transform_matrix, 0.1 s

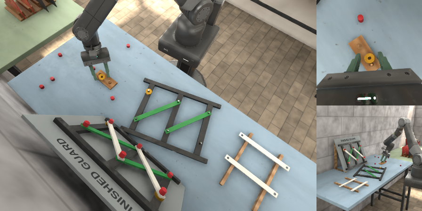R 530 -218 879, 30 28 -91, 79 -61 8, 48. Camera 794 208 1564, -37 -17 -91, -52 85 5
matrix: 0.532 0.790 0.305 0.530 0.742 -0.608 0.282 -0.218 0.408 0.076 -0.910 0.879; gripper: 0.048

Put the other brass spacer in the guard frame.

matrix: 0.531 0.791 0.305 0.530 0.742 -0.608 0.282 -0.218 0.408 0.076 -0.910 0.879; gripper: 0.009
